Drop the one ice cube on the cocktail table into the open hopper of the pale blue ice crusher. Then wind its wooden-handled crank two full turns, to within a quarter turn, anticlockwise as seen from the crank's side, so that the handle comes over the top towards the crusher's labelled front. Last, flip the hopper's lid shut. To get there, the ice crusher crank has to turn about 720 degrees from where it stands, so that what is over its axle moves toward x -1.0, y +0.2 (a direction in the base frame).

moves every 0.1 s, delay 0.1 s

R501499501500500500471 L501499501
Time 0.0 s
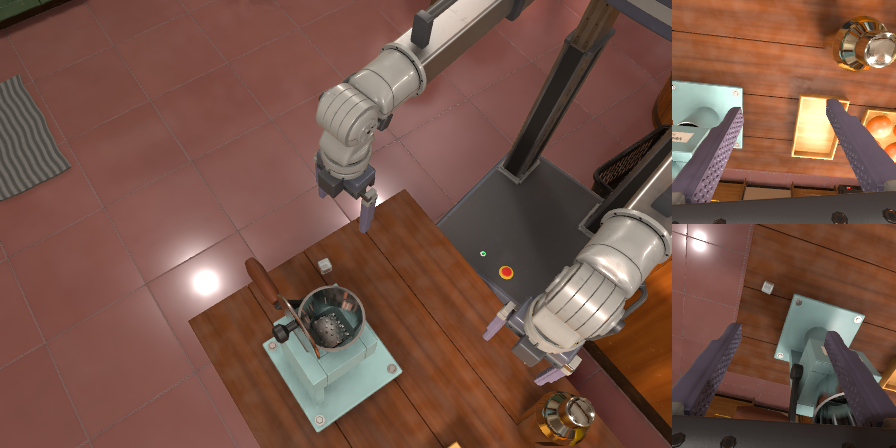C564 R503699355500600500572500430080e520636373 L564699295500600500572500431080e581636314

R500499501498497500500 L505499503
R498498501496493500500 L511499506
R497498502493489500500 L519498510
R496497502491486500500 L524498513
R495496503490484500500 L527498515
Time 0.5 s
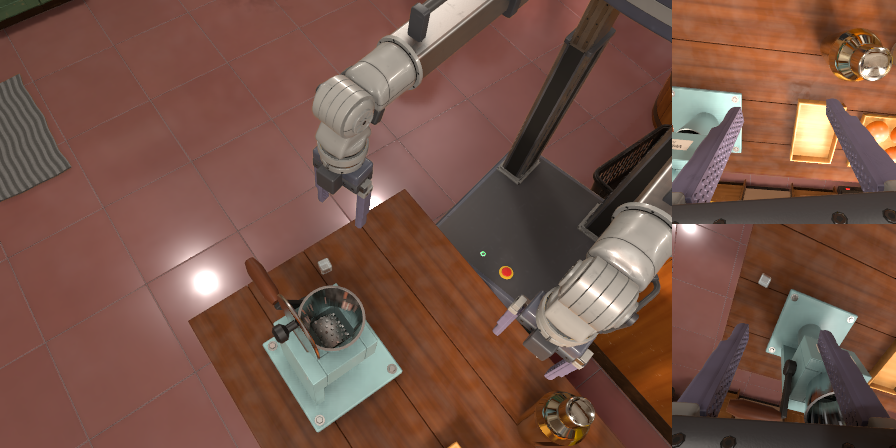C564 R501699355501600491581494442057e519636378 L571699299500600500572500431080e588636317

R495496503490483501500 L529499515
R495495503490483501500 L531499516
R495494503489483501500 L533499516
R496493503489483501500 L532499517
R496493503490483502500 L531499517
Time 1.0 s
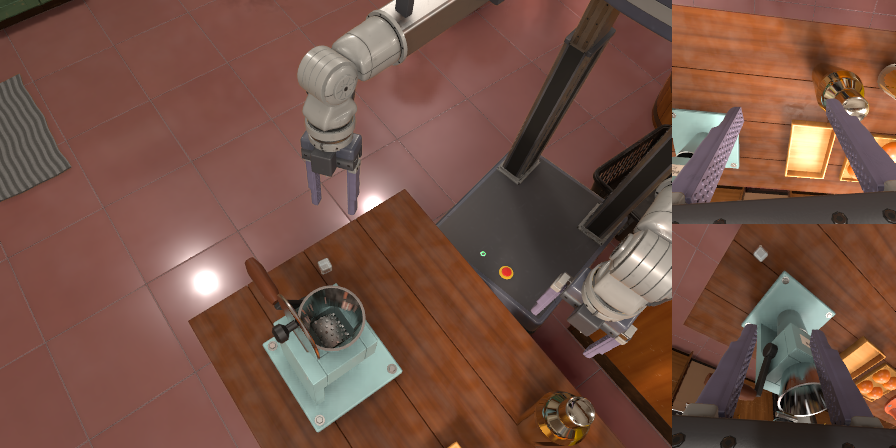C564 R498697356505596474595487471051e515636389 L586699307500600500572500431080e603636326

R495492503490483502500 L532499517
R495492504490483502500 L532499516
R495491505489483502500 L532499516
R495490505489484502500 L532499516
R495489506489484503500 L532499517
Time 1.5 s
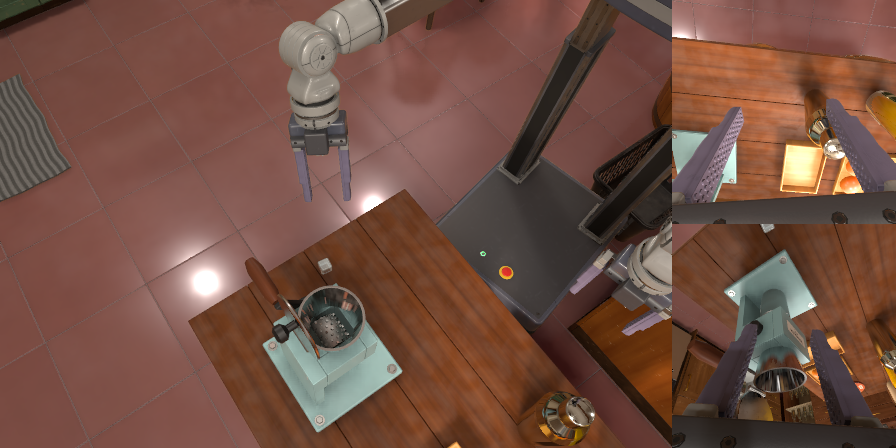C564 R496693358512590459599488503051e508636399 L603699315500600500572500430080e618636335

R496489506489484503500 L531499516
R496489507489484503500 L528499515
R496489507490484503500 L525499513
R496490507491486502500 L521499511
R497491506492490502500 L517499509
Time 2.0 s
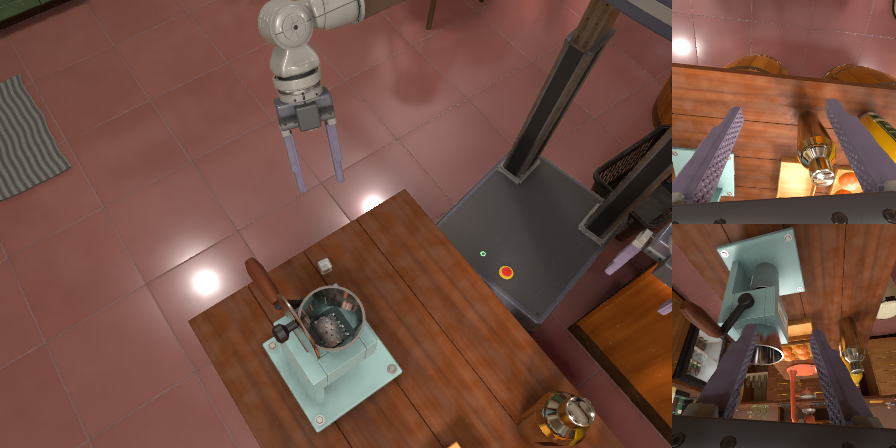C564 R493688361521582447595497532051e501636407 L616699322500600500572500431080e631636343

R498493504495494501500 L512499505
R500497502498497501500 L506499502
hold
hold
hold
hold
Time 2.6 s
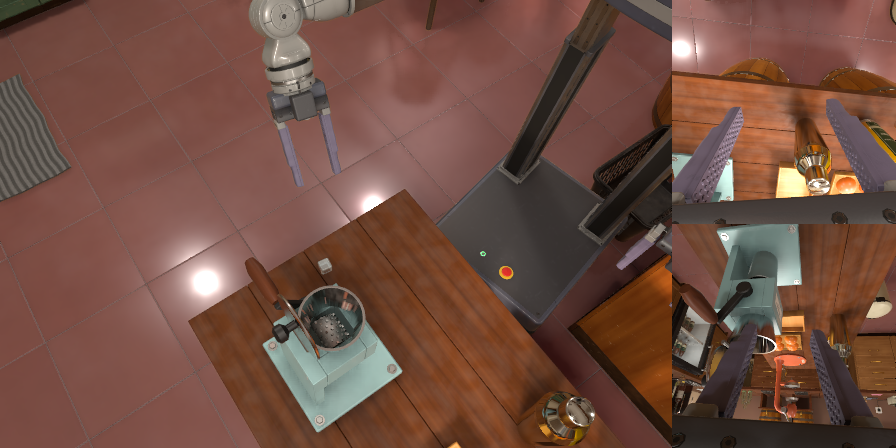C564 R493687362523580445593500538051e500636410 L619699324500600500572500431080e634636344

hold
R501498501 L501499501
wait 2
R501499500500500500500
R501500500 L500500500
R501503500e500504500 L500503500e500504500
R501507501e500508500 L500507501e500508500
R500512501e500513500 L501512501e500513501
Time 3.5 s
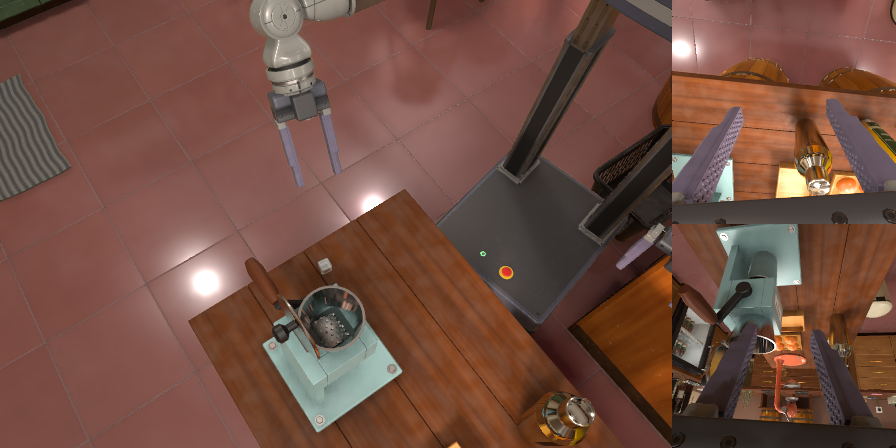C564 R493688362523580445593500538051e500638410 L619700324500600500572500431080e634638344

R500516500e499517500 L501516500e500517500
R500520500e500520499 L501520500e500520500
R501523500e500522499 L500524500e500522500
R501527500e501523498 L500527500e500523500
R501528500e501523497 L500529500e500523500
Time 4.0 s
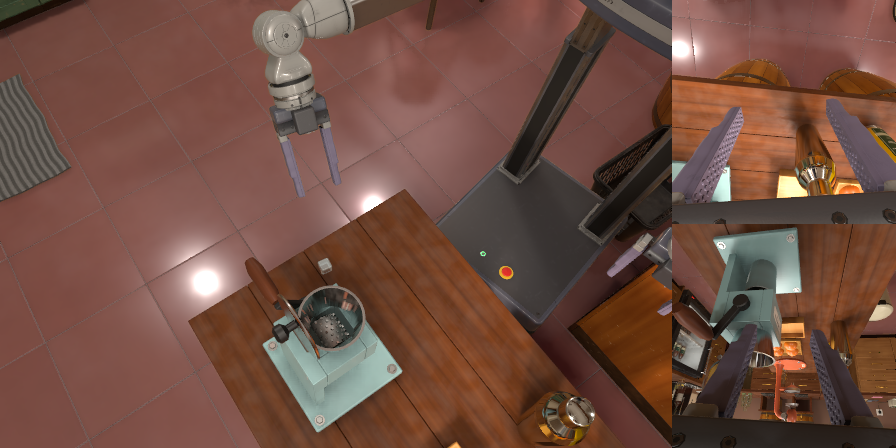C564 R493698362523580445593500538051e500648409 L619710324500600500572500431080e634648344

R500527500e500523498 L501529501e500523500
R500526501e500523499 L501528501e501523501
R501526501e500523499 L501529500e500523500
R501525501e500523500 L500528500e500523500
R501525500e500523499 L500528500e500523500
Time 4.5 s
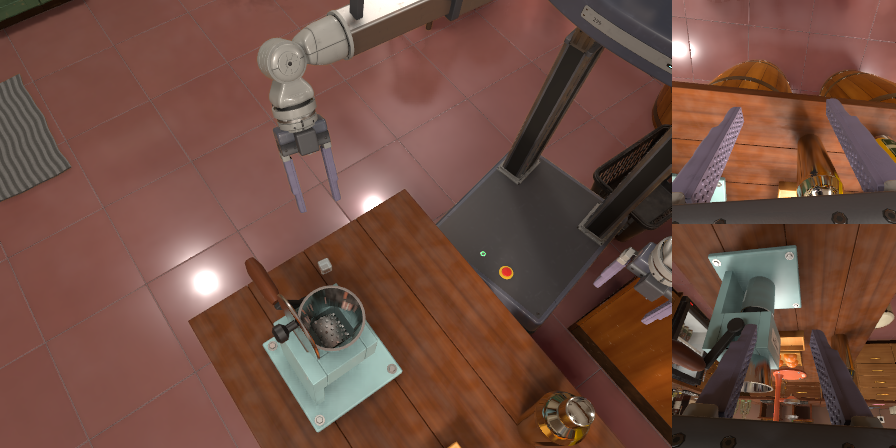C564 R493711362522581446593500538051e500661409 L619722324500600500572500431080e634661344

R500525500e499523499 L500528501e500523500
R500525500e500523499 L501528501e500523500
R501525500e500523499 L501528500e500523500
R501526500e500523499 L501528500e500523500
R501526500e500523499 L500529500e500523500
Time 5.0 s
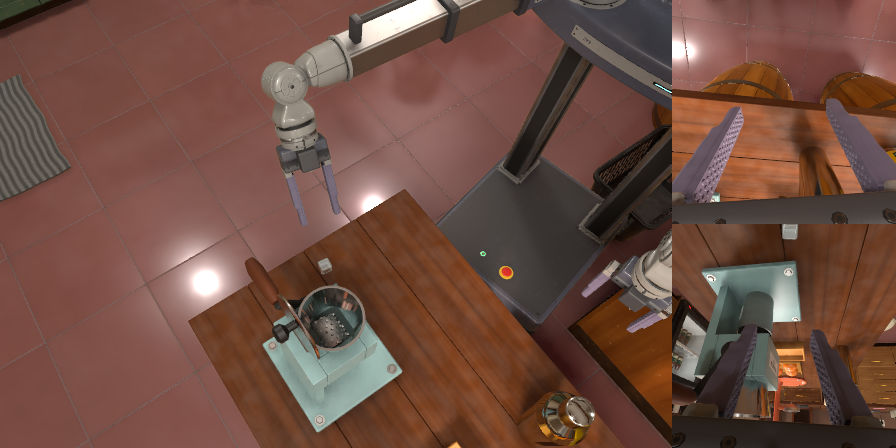C564 R493723362522581446593500538051e500674409 L619735324500600500572500431080e634674344

R500525501e500523500 L500528500e500523500
R500525501e500523500 L500528500e500523500
R500525501e500523500 L501528501e500523500
R501525500e500523499 L501528501e501523500
R501526500e500523499 L501529500e500523500
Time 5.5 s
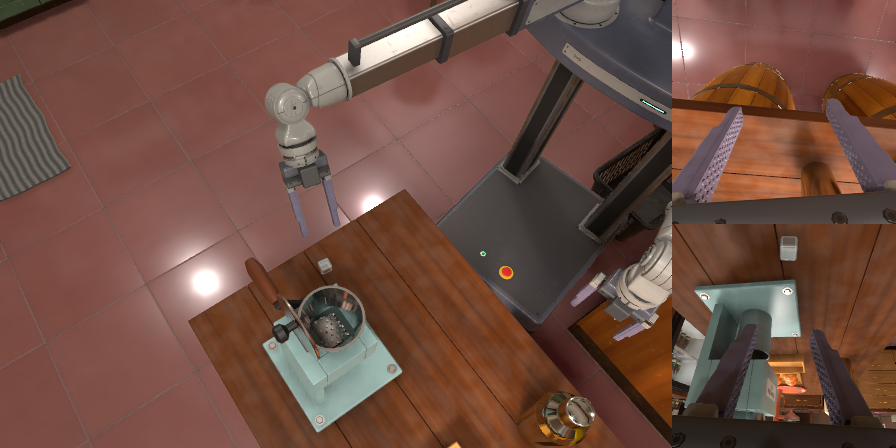C564 R493736362522581446593500538051e500686409 L619747324500600500572500431080e634686344

R500525500e500523499 L500528500e500523500
R500525500e499523500 L500528500e500523500
R500525501e500523500 L500528500e500523500
R501526501e500523499 L501528500e500523500
R501525500e500523499 L501528500e500523500
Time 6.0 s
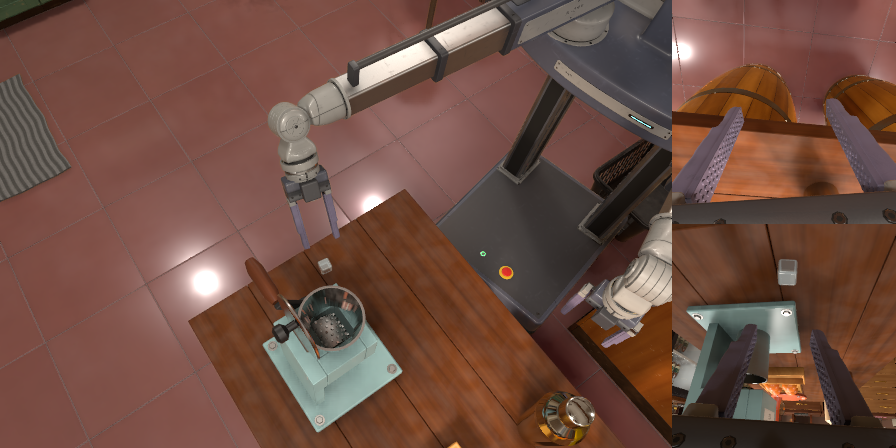C564 R493748362522581446593500538051e500698409 L619760324500600500572500431080e634698344

R501525500e500523499 L501528501e500523501
R500525500e499523500 L500527501e500523500
R500523501e499523501 L500525500e500523500
R500519500e498522503 L500522500e500522500
R501514500e499517502 L501516500e500517500
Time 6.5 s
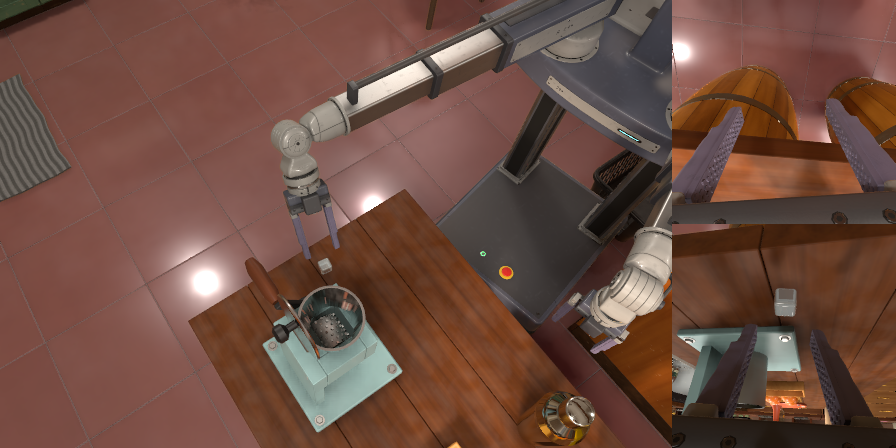C564 R493760362523581445593500538051e500711410 L619772324500600500572500431080e634711344

R500508500e499510501 L501509501e500510500
R500503501e500504500 L500503500e500504500
L500501500
hold
hold
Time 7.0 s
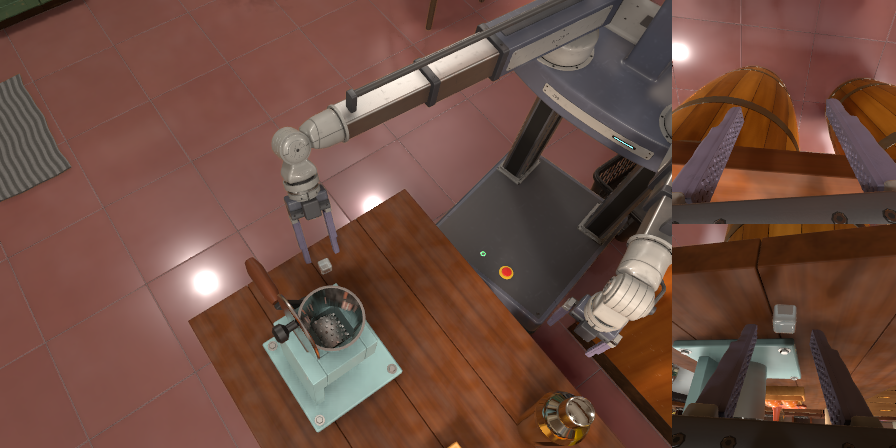C564 R493764362523580445593500538051e500714410 L619776324500600500572500431080e634714344

R502504498504500502497
R503509496507499503500
R503511494509498504500
R503510495509498504500
R502508497507499504500
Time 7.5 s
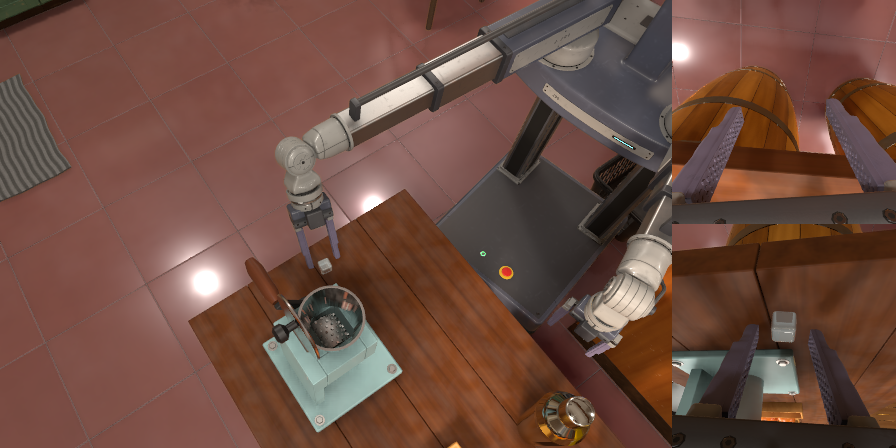C564 R494768360520587454592500540048e502714403 L619776324500600500572500431080e634714344

R502505498506499503500
R501504498505499502500
R501504498505499502495
R502503498504500502500
R502502499504500502500
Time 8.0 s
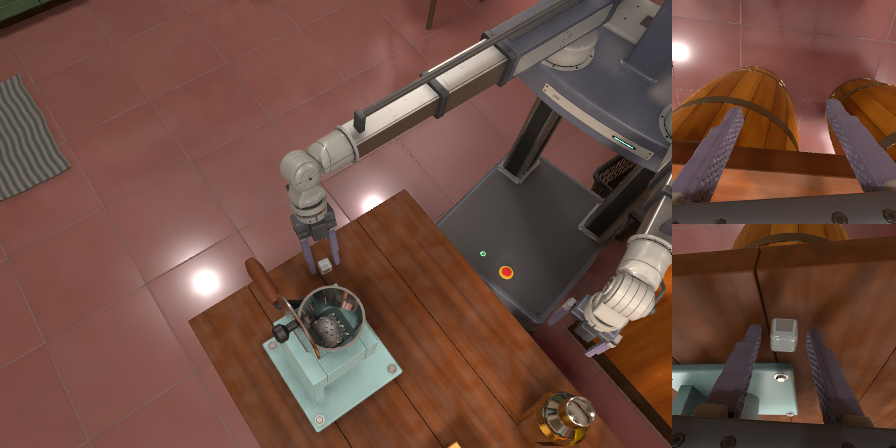C564 R494771359516591463591500541043e504714397 L619776324500600500572500431080e634714344

R501501500
R500500500
hold
R500499500500500500477
hold
hold
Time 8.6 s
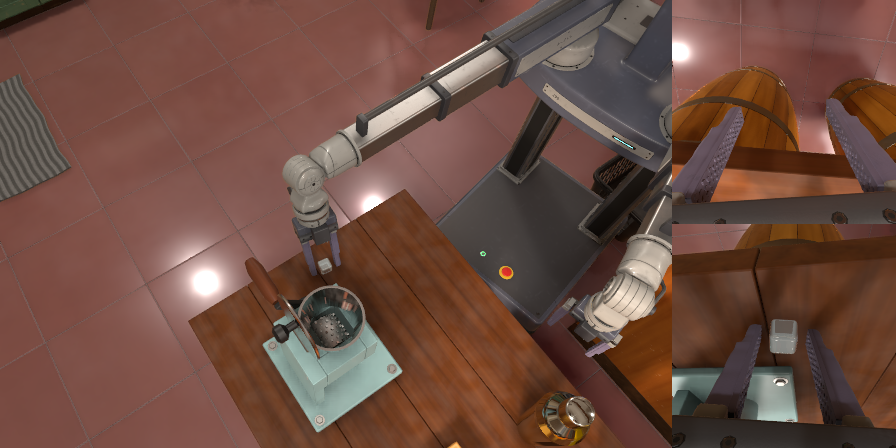C564 R494772359516592465591500541042e505714395 L619776324500600500572500431080e634714344

hold
hold
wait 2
R501499501500500500494
hold
hold
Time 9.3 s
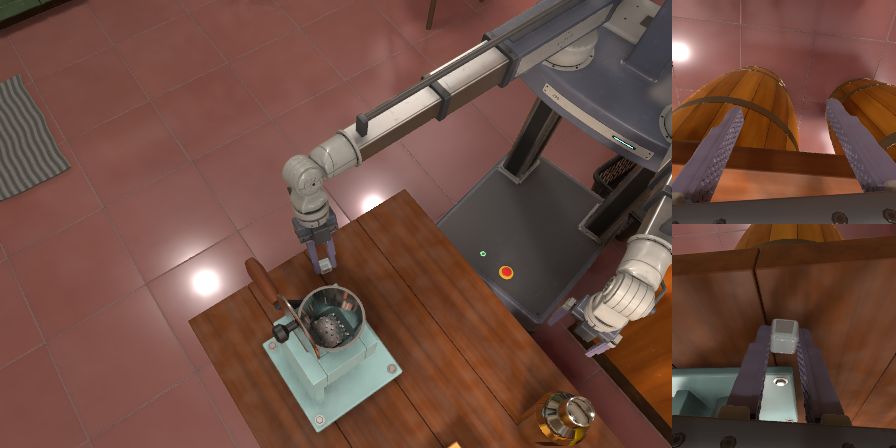C564 R494772359516592465591500541024e505714396 L619776324500600500572500431080e634714344

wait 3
R502495497495500498500
R503490494490499497500
R505484491486499495500
R506479488484500494500
R507475486483500493500
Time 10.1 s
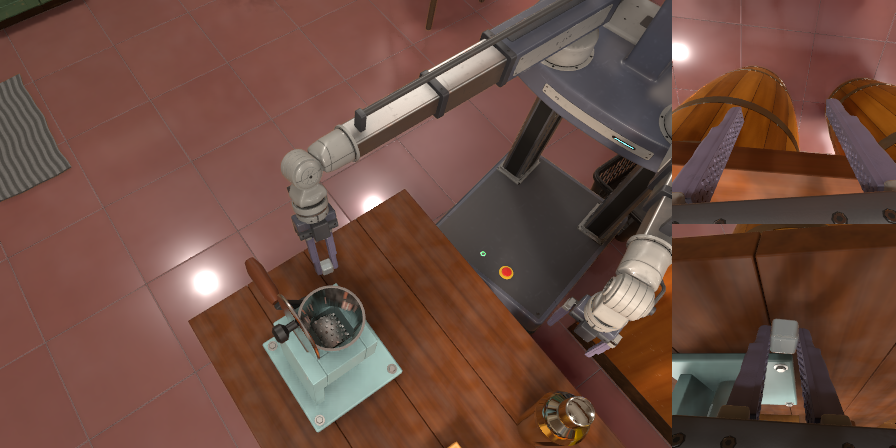C564 R496768356521585452591501542024e503714401 L619777324500600500572500431080e634714344

R508473486482499492500
R508470485482499492500
R507468485482499492500
R506466485483500491500
R506464486483500491500
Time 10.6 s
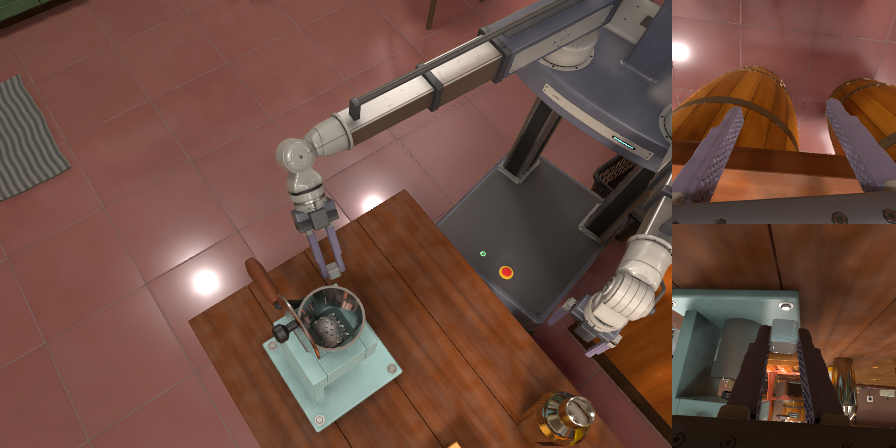C564 R499753348532563429591502542024e501714406 L619777324500600500572500431080e634714344

R505463487483499492500
R504461487482499492500
R503459487482499491500
R503459488483499491500
R501457489483499491500
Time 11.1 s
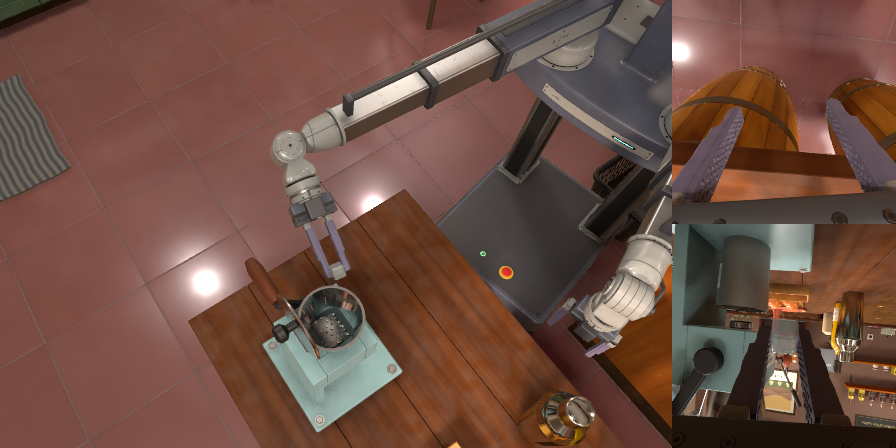C564 R501735341540533415590500543024e497714408 L619777324500600500572500431080e634714344

R500457490483500491500
R499456490483500491500
R498456489483500492500
R496456487482500492500
R495456485483500491500
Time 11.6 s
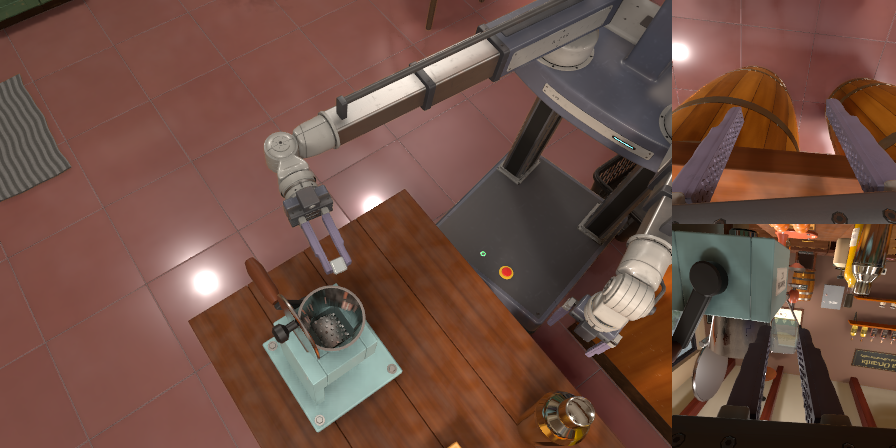C564 R501713336543499410590500543024e495714404 L619777324500600500572500431080e634714344

R495458477483500491500
R494462469485500493500
R495476463490501496500
R498489461
R501498468500502500500
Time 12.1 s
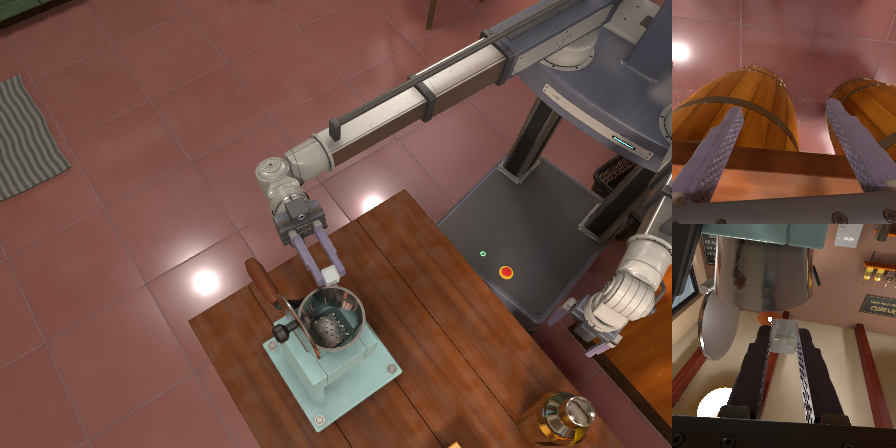C564 R498697321541472413590500543024e492714387 L619777324500600500572500431080e634714344

R502502477501502501514
R501502489
R501500497501500501500
hold
R500499501
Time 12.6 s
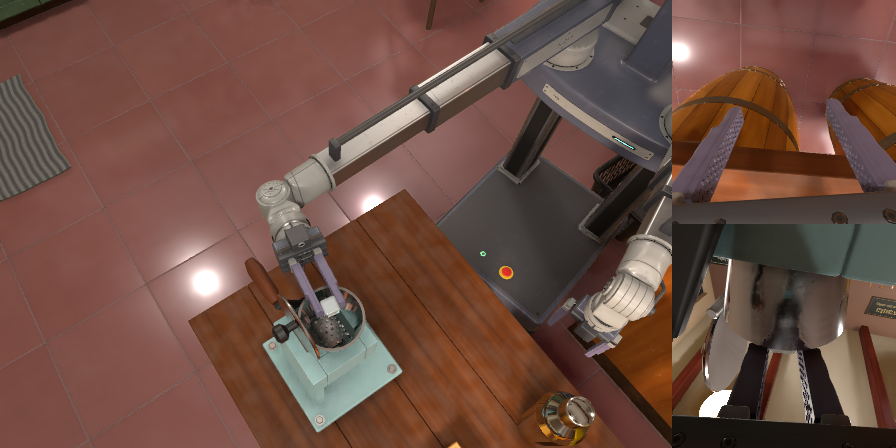C564 R498698312540473412591500542024e493714382 L619777324500600500572500431080e634714344

hold
hold
hold
hold
hold
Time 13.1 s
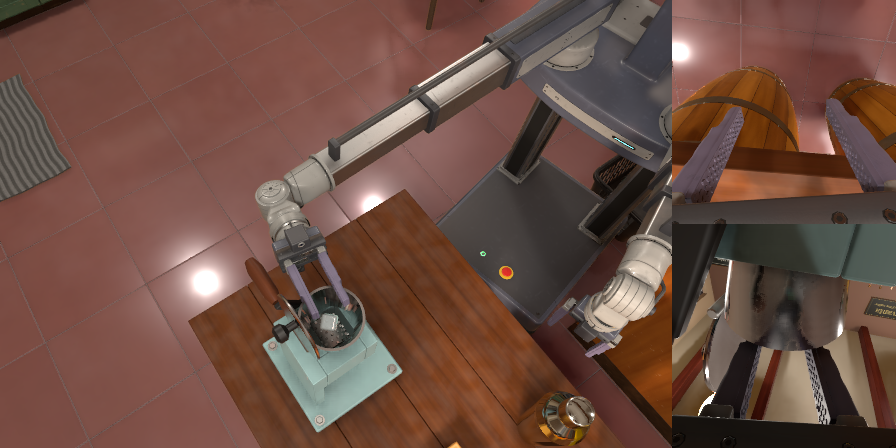C564 R498698312540474412591500542038e493714382 L619777324500600500572500431080e634714344

hold
hold
hold
hold
hold
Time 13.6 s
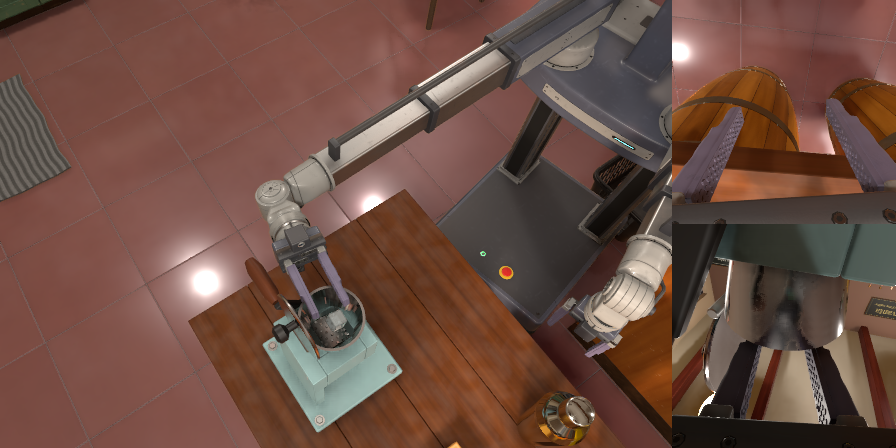C564 R498698312540474412591500542038e493714382 L619777324500600500572500431080e634714344

hold
R499498502500500500462
R492496510500502498500
R481494518500503496500
R469494524499506496500
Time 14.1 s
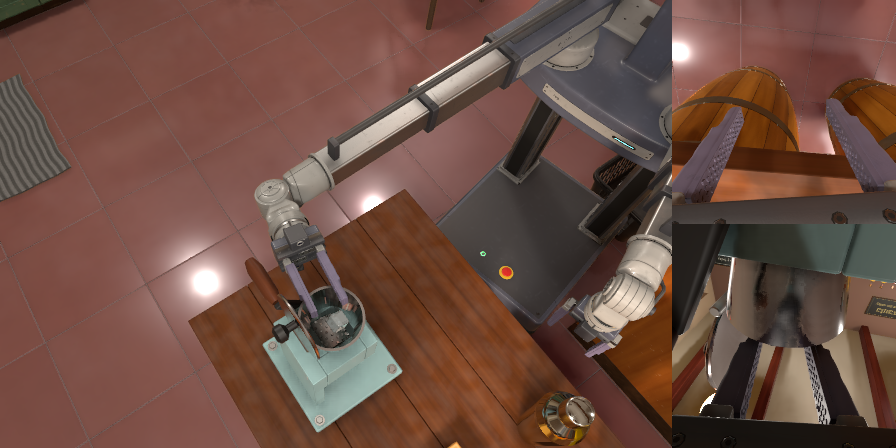C564 R496697315538473412592499540030e491714386 L619777324500600500572500431080e634714344

R459494524499508496500
R452497519500509498500
R448500512501509500500
R449504504503508500500
R454507500505506499500
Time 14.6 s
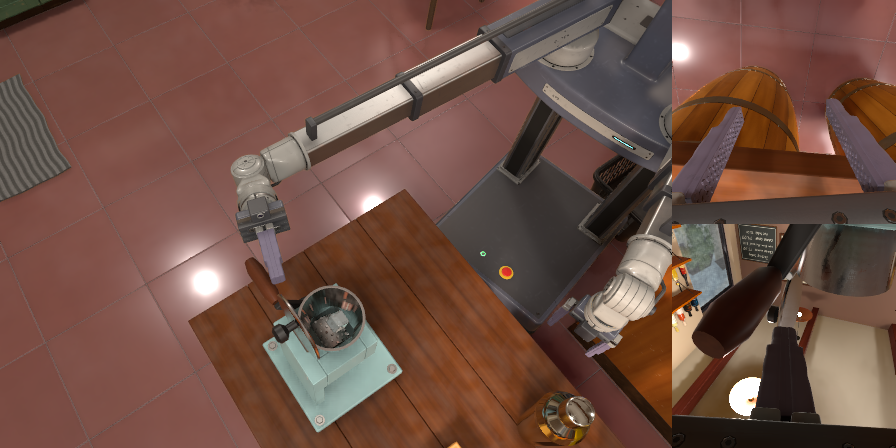C564 R472696324525472407596495527000e477714395 L619777324500600500572500431080e634714344

R462508498505504498500
R472506498504502498500
R485503499503501499500
R495500499
hold
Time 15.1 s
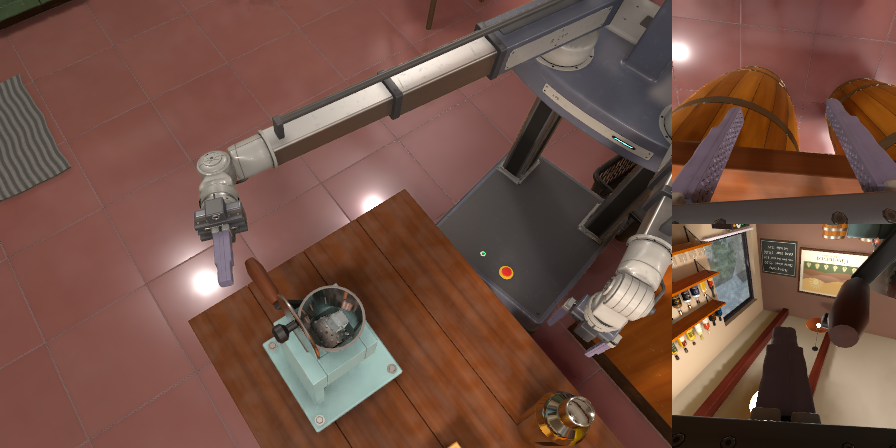C564 R457700323519477405597491522000e467714395 L619777324500600500572500431080e634714344

hold
R501499501
R501504501e501505501 L501504501e500505500
R501512501e501513500 L501512501e500513500
R501520500e501520500 L500520500e500520500
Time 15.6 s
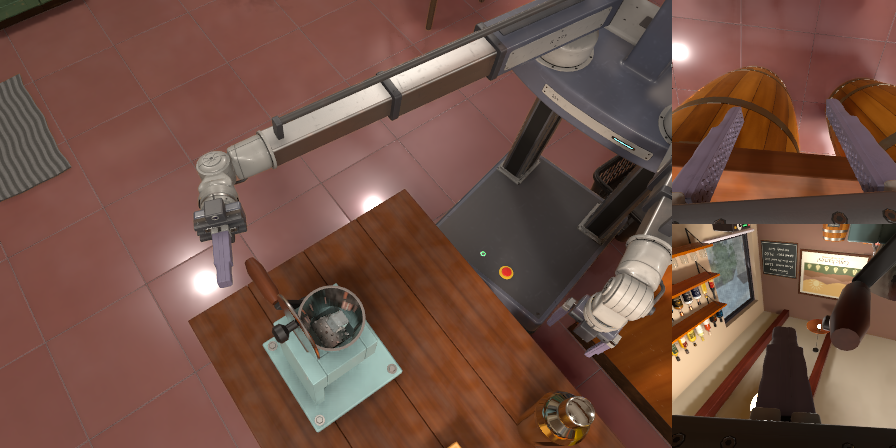C564 R457702323519478404597491522000e467716395 L619779324500600500572500431080e634716344

R501523500e501523500 L500524500e500523500
R501523500e501524500 L500524500e500524500
R501517500e501519500 L501518500e500519500
R501508500e501510500 L501509500e500510500
hold
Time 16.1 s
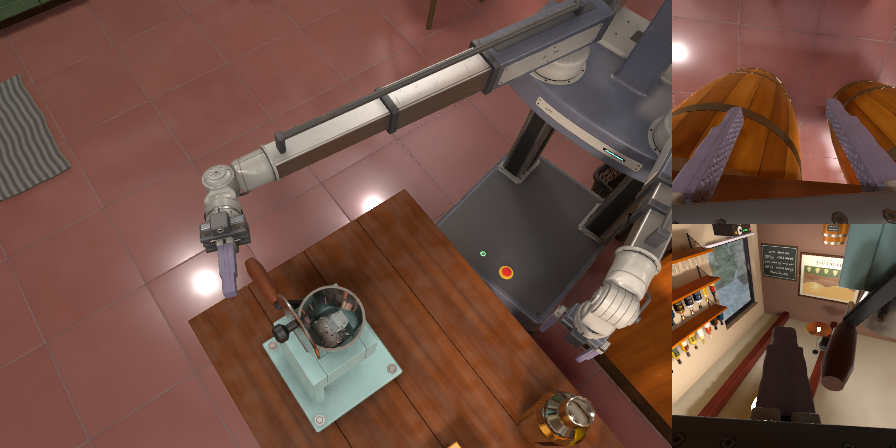C564 R457713323519478404597491522000e467726395 L619789324500600500572500431080e634726344

hold
hold
hold
R505491504497499498500
R509483507493498496500
R514478510491496496500
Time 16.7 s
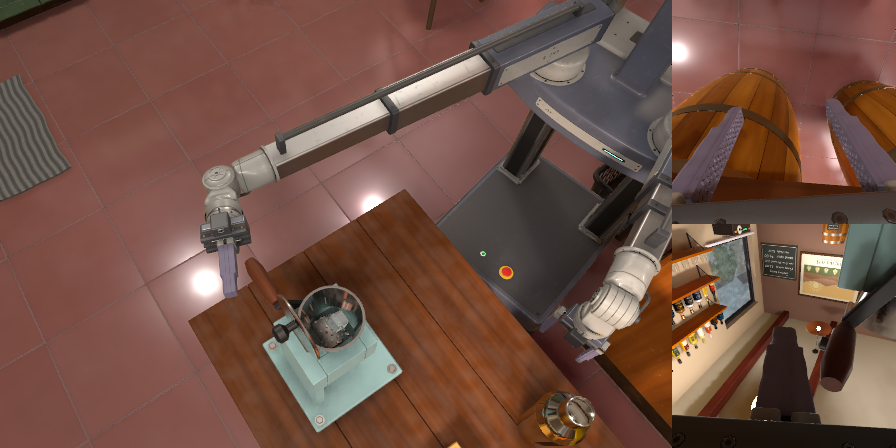C564 R458711324520475405597490523000e468726395 L619789324500600500572500431080e634726344

R520477513490494496500
R530476520489491497500
R541478527490488499500
R548490532494486504500
R551504534500486508500
